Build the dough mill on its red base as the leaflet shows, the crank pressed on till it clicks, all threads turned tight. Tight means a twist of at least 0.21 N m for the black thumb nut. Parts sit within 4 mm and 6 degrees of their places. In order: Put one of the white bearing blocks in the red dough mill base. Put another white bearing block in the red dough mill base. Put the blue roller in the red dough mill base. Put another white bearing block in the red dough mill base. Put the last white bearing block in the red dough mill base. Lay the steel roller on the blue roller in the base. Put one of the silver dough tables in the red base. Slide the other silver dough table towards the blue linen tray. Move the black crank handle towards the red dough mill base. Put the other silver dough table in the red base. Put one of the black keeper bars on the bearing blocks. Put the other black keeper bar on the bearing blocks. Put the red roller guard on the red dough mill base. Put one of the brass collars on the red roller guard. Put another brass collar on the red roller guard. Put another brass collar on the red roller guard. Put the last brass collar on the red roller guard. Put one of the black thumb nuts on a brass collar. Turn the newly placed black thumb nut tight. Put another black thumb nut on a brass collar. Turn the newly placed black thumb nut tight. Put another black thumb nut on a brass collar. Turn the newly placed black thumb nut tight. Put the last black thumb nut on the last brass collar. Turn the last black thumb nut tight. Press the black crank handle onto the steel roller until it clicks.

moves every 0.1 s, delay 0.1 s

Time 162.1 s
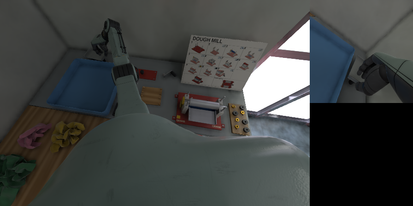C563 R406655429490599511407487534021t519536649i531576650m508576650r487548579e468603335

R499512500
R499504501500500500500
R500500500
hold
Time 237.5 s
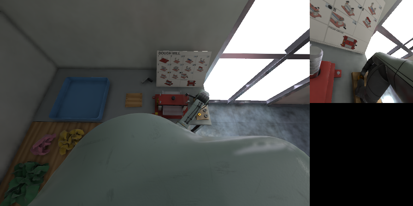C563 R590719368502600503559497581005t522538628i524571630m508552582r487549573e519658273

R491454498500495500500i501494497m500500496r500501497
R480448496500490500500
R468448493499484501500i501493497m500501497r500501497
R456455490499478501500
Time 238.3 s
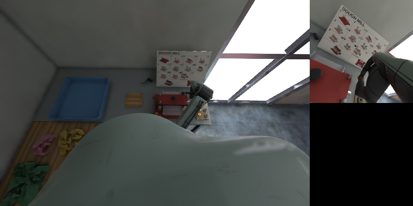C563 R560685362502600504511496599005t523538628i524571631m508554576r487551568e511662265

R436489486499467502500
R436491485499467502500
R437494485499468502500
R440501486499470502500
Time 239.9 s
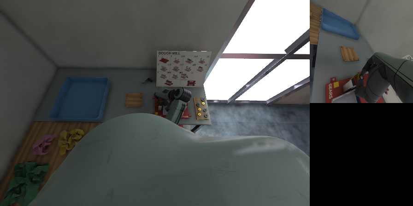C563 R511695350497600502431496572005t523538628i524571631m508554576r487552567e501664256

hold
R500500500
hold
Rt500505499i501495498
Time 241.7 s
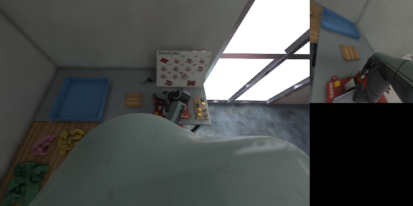C563 R511695350497600503431496572021t522527628i523582630m508552589r487549579e501664256

R519472497500503500500t500504500
R535474494500505500500
R549483491500506500500
R560493489499507500500
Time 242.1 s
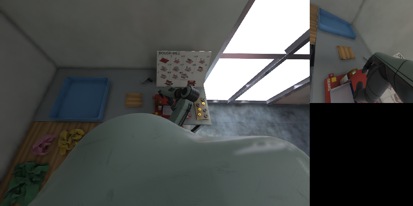C563 R525684348498600504436496577018t523530629i523582630m508552589r487548580e506663261

R564501489499508500500
R564505489499508500500
R563507489499508499500
R564509489499508499500
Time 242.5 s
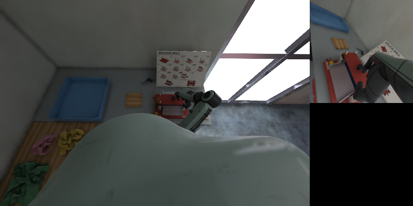C563 R557686342497600504447496585017t523530629i523582630m508552589r487548580e517661264

R562515489499508499500
R560522490499507499500
R554532491500506499500
R545541492500506499500
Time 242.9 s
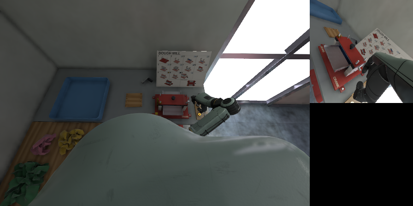C563 R582697338496600503456495590017t523530629i523582630m508552589r487548579e529657266

R532549493499505498500
R521551496500503498500
R510542498
R503529499
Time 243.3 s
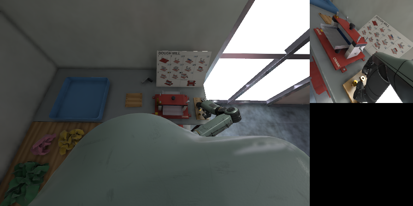C563 R590715336497600503459496591017t522530629i523582630m508552589r487548579e534655267

R500515499
R499505499
hold
hold
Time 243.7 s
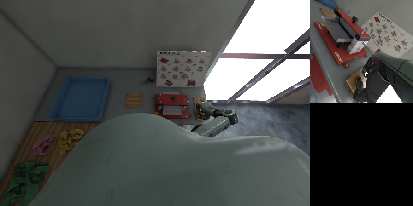C563 R590719336498600503459496591017t522530629i523582630m508552589r487548579e533655266

R501502502
R501505503
R500511502
R499516500
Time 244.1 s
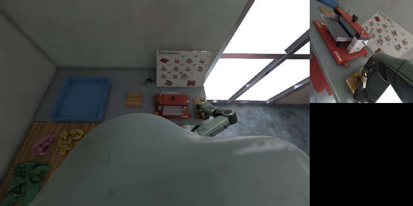C563 R590723337498600503459496591017t522530629i523582630m508552589r487548579e534655267

R500511500
R500503500
Rt500501500i501497499
Rt500506499i501493498m500500497r500500497
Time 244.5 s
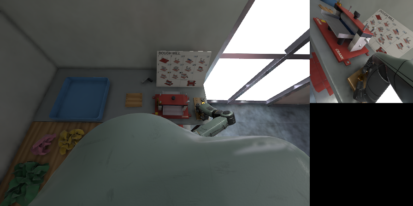C563 R590724337498600503459496591017t523531628i523582630m508552589r487548579e535655268

Rt501509497i502490496m500500496r500500496
Rt500508498i501492498m500500496
Rt500505499m500500496r500500497
Rt500502500i500499501m500500496r500500497
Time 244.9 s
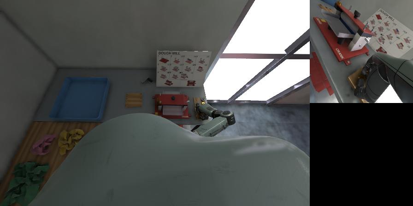C563 R590724337498600503459496591006t523538626i524573628m508552584r487548575e534655267

Rt500503500i500498500m500500496r500500497
R500496500t500504500i500497500m500500496r500501497
R500490500t500505500i500496500m500500496r500501497
R499484500r500501497
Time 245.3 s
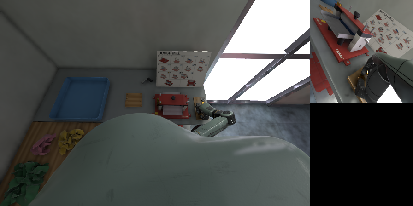C563 R590722337498600503459496591004t522539627i524572629m508552579r487549571e534655267

R498477501500501500500i501495499m500501498r500501497
R495464502500503500500t501505499
R489453504499505500500t501505498i501494497m500502499r500501498
R480453507499508500500m500501499r500502499
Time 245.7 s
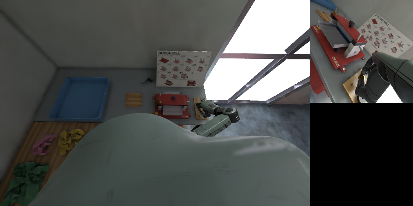C563 R587707338499600503463497593004t523539628i524572630m508553577r487550568e530657266

R473457510500512500500t501506498i501493497
R466463512500515501500
R458469515500518501500
R453475517500521501500
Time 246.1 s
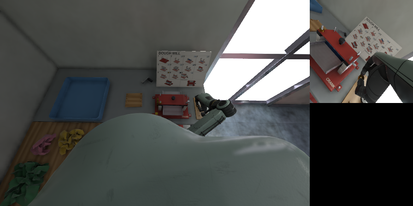C563 R573690343500600503485497599005t523539628i524572630m508554576r487552567e518661262

R451482517500522500500
R451488518501522500500
R454491517501521500500
R458492515501519501500
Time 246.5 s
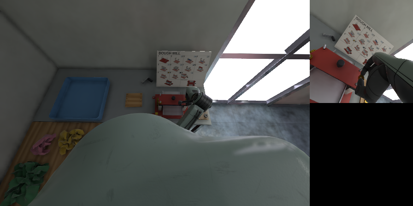C563 R550683351501600503523497597005t523539628i524572630m508554576r487552567e504664256

R460493514501518501500
R461494514501517500500
R461495514501517500500
R461496514500517501500
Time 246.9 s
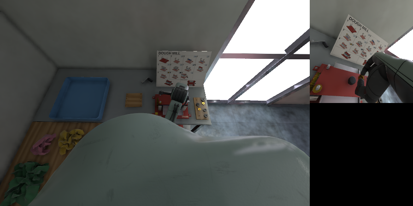C563 R532681358502600503548496588005t523539628i524572630m508554576r487552567e499664254

R461499514500517501500
R461505514500517501500
R461509514500517501500
R471514511500513500500
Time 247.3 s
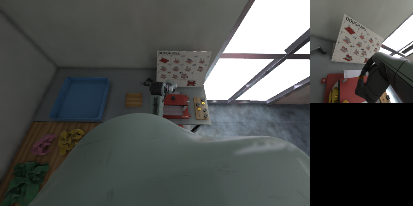C563 R517683363502600503567496574005t523539628i524572630m508554576r487552567e496664258

R483519506500507500500
R493514502500503501500
hold
hold
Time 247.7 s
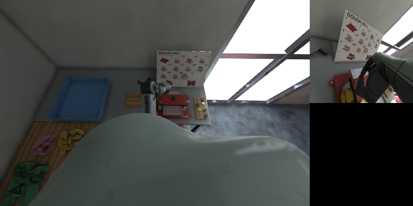C563 R512688365502600503572496569005t523539628i524572630m508554576r487552567e495664259

R500501499502500501500
R499504499503500501500
R499511499
R500518499501500500500
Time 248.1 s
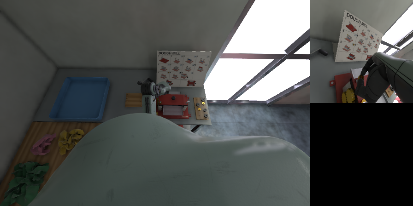C563 R512690365501600505572495569005t523539628i524571630m508554576r487552567e496664257

R500519500
R500515500
R500509500
hold
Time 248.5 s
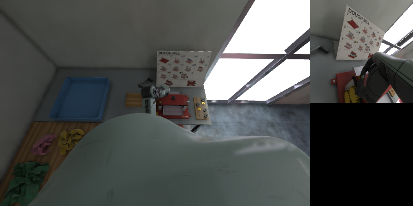C563 R512697365501600506572495569005t523539629i524571630m508554576r487552567e496664254

hold
hold
Rt500503499i501497499
Rt500501500i500499500
Rt500499500i500501500
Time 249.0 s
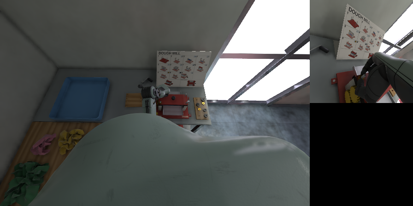C563 R512697365501600506572495569006t523538629i524572630m508554576r487552567e496664254

Rt500499500
Rt500499500i500501500
Rt500498500i500501500
Rt500494502i499506500m500500501r500500501
Rt500490502i499510500m500499506r500498505
Rt500490502i499507500m500498509r500499506
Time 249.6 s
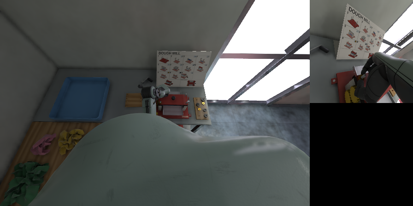C563 R512697365501600506572495569014t523533629i523579630m508553578r487551569e496664254

Rt499492500m500498509r500499506
Rm500500507r500499506
Rr500498505
R500494499t500499500m500501503r500498504
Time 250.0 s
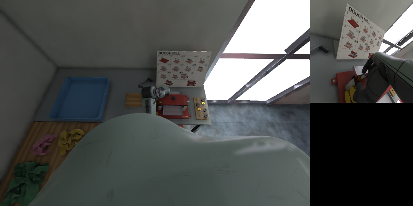C563 R512697365501600506572495569021t522527628i523582630m508552588r487549577e496664254

R501482500500501500500t500501500
R508471500500503500500t500503500r500500501
R519466499500507499500t500504500
R534471499499512499500
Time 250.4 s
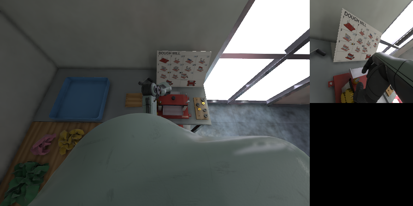C563 R518684364502600506577494563018t522530628i523582630m508553590r487548579e496664258

R549481498499518500500
R558493497499521500500
R561502497499522500500
R562508496499523499500
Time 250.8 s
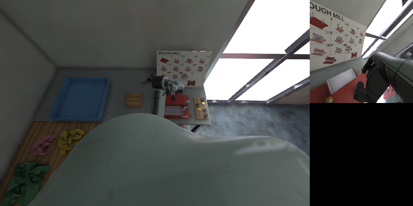C563 R540682363502600504592496540018t522530628i523582630m508553590r487548579e500662268

R562511496499523499500
R562512497499523499500
R562512497499523499500
R561515497499523499500
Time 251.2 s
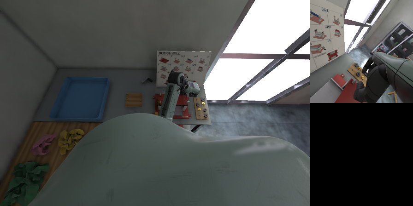C563 R568687361503600501600497506018t522530628i523582630m508553590r487548579e508659278

R560520496499522499500
R554525497500520499500
R546530497500517499500
R538535497500514499500
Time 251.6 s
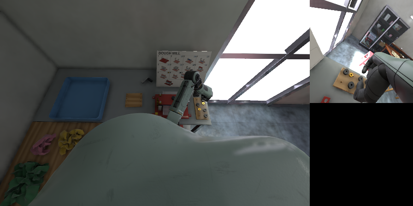C563 R591698359502600499597497476018t522531628i523582630m508553590r487548579e519653288

R528541498500510499500
R519545499500507499500
R510538500500504499500
R504527500
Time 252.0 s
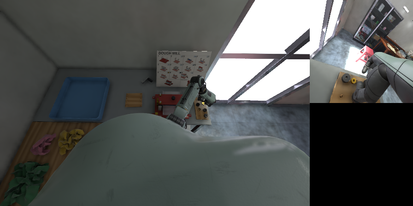C563 R601715358502600498593497464017t522531628i523582630m508553590r487548579e525648293

R500514500
R499504500
hold
hold
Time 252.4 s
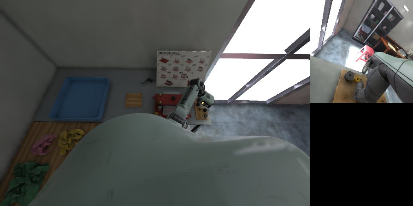C563 R601719358503600498593497464018t522531628i523582630m508553590r487548579e525648294

hold
hold
hold
R500500501
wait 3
